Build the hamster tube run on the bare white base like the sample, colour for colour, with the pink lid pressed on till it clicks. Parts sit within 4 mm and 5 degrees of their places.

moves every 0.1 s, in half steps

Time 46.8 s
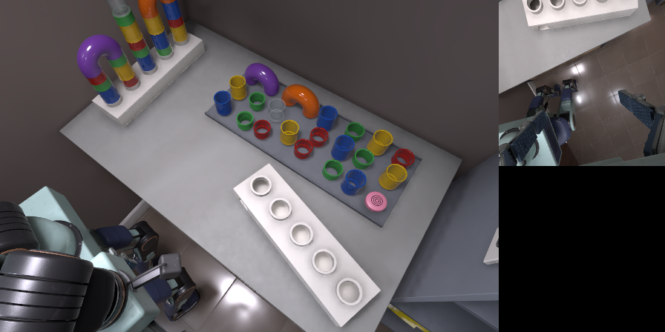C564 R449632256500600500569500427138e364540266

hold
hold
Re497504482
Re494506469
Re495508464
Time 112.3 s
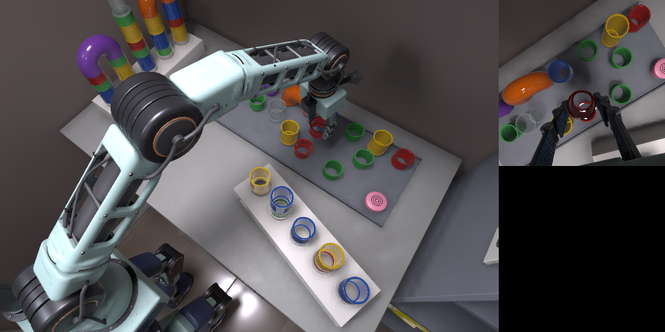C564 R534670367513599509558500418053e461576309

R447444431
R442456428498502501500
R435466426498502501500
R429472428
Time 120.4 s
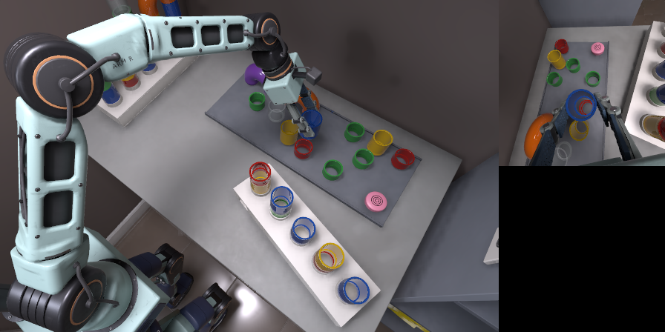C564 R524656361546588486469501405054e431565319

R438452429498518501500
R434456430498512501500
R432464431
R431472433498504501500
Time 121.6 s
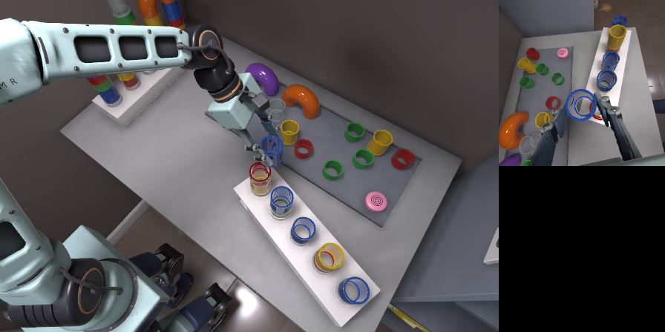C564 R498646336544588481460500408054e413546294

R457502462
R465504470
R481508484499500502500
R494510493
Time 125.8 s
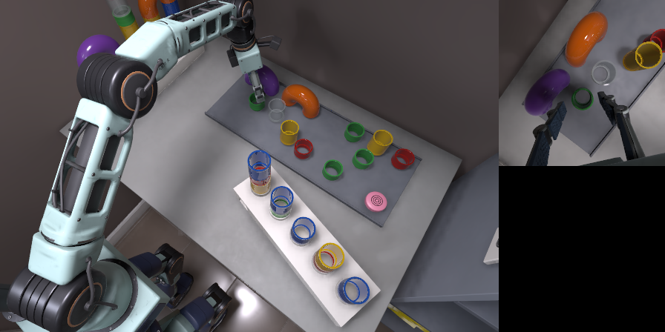C564 R491679409515599504526500403070e438588333

R498550501
R500546500
R500542500
R500534500500498500477
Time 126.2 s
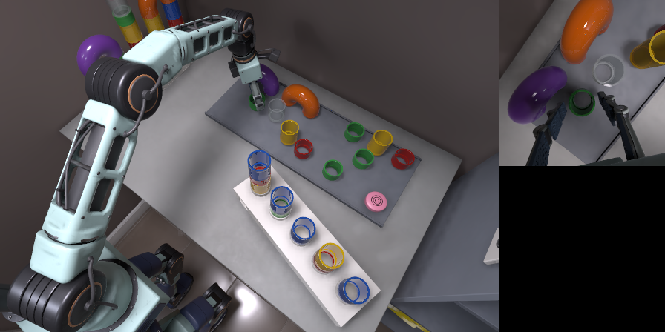C564 R491689410515599504526500403070e439592335

R500522500
R500510500
hold
hold
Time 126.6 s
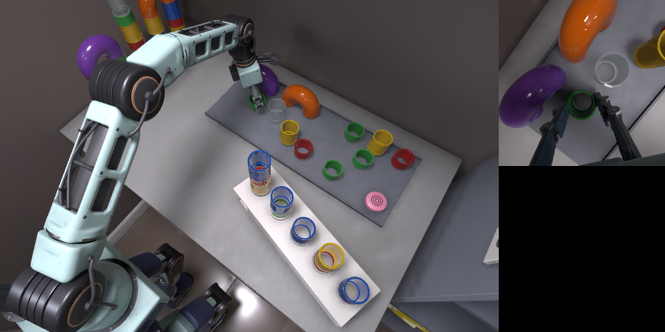C564 R491692409515599503527499404053e439593336

R500468500
R500434500500500500493
R502406493
R506404484
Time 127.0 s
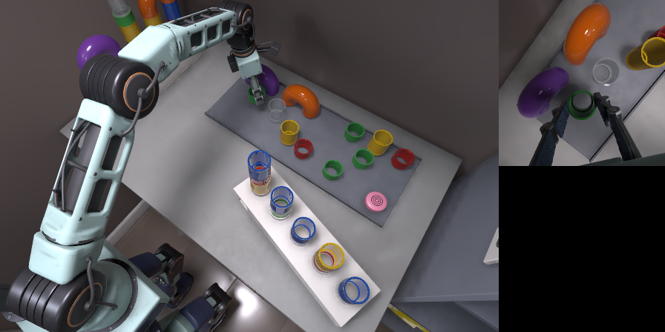C564 R491680409515599504527500404053e438587333

R515412457500502500500
R522432428500504500500
R528452410501506502500
R533464405499508502500
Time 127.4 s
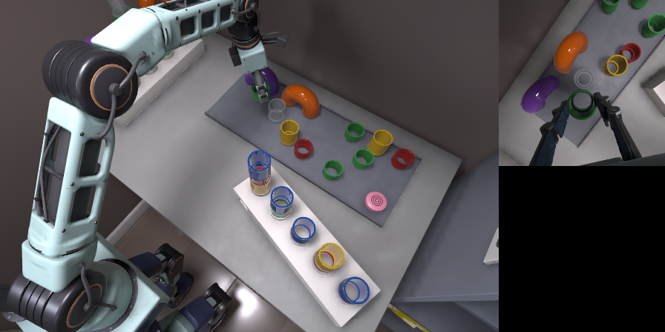C564 R494666398515599504525501403053e437572323

R532474401498508501500
R530478401498508501500
R530480401498508501500
R534482400498508501500
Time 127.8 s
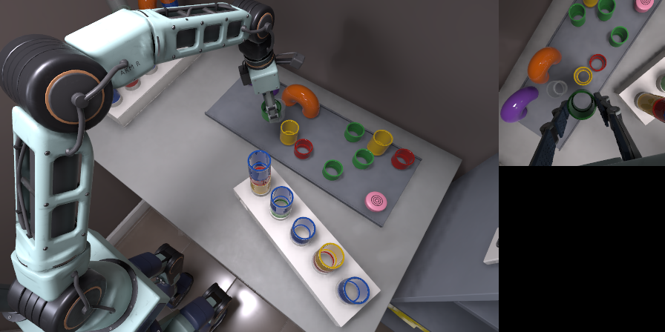C564 R502660374515599503518501402053e437560310

R533484398498506501500
R531482399500506500500
R530482401498506501500
R533482398498506501500
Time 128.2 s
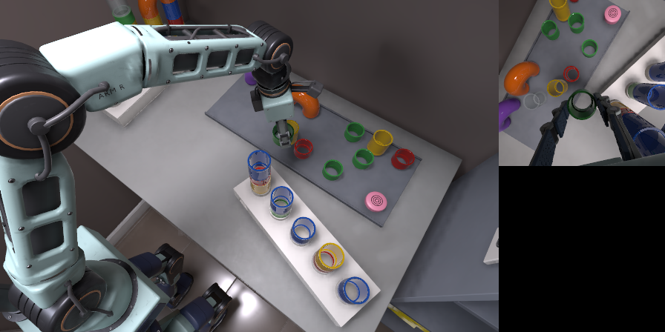C564 R509656352515599503514501401053e436553298

R533482398498508501500
R531482399500508500500
R532482401498506501500
R532484401498506501500
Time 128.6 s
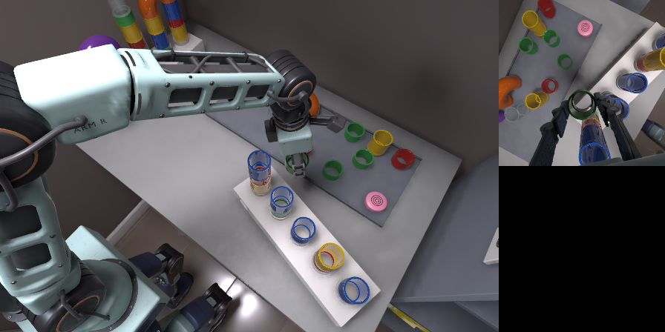C564 R516652329515599502509501400053e436548288

R531488399498508501500
R530496403500510500500
R523518424500508500500
R515536455
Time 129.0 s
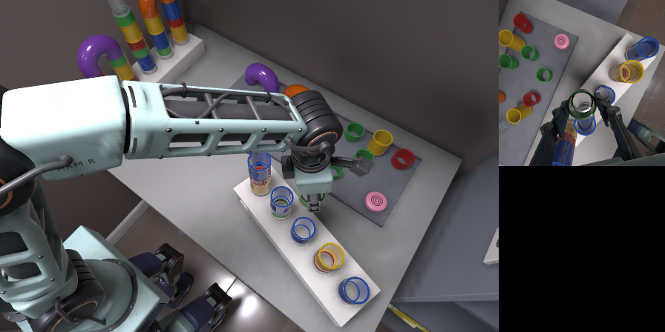C564 R522652309515599502503501400053e437546282

R507528480498502499500
hold
hold
hold
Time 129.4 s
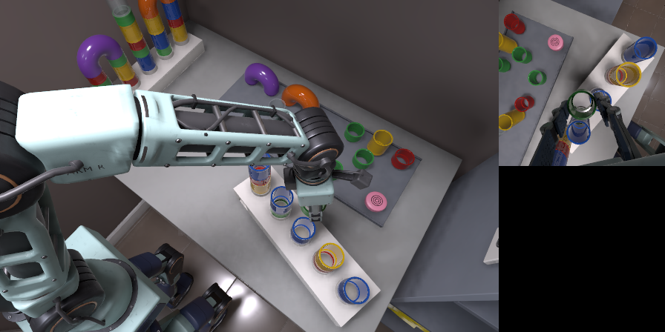C564 R523655307515599500502500400053e438547282

R490506476
R481512451
R477516446
R482518457
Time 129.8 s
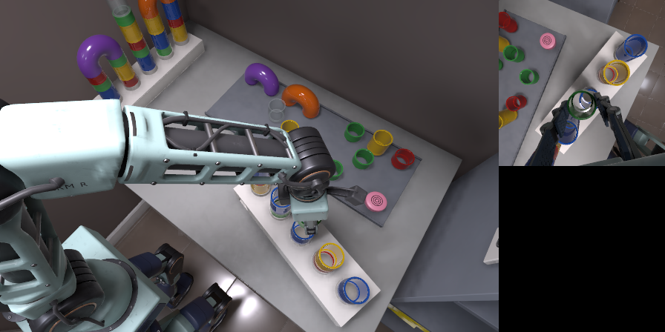C564 R520658299516599501502500400053e436545278

R490518476
R496512493
R500512500
R501516502
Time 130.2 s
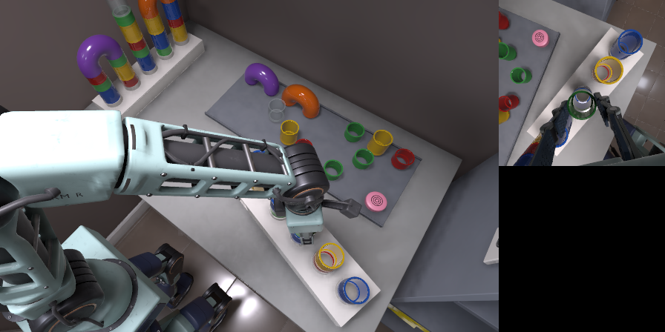C564 R519661296515599500502500400053e436545278

R501518502
R500518500
R500510500
hold
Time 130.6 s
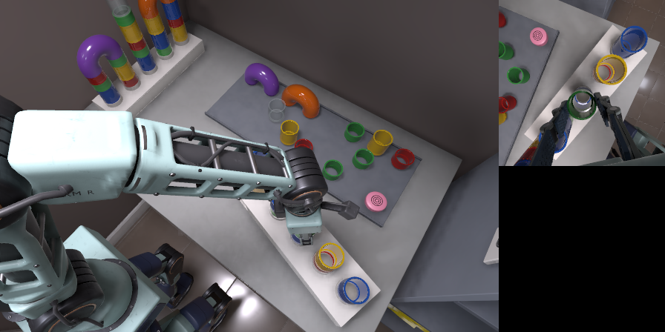C564 R519664296515599500502500400053e437546279

hold
R500502500500500500516
hold
hold
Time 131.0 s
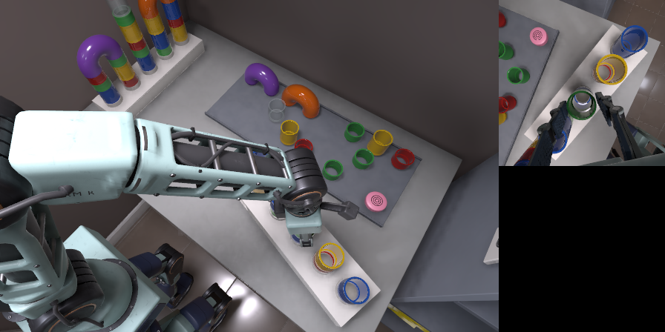C564 R519664296515599500502500400066e437546279

R500500500
hold
hold
R500482500
R500452500
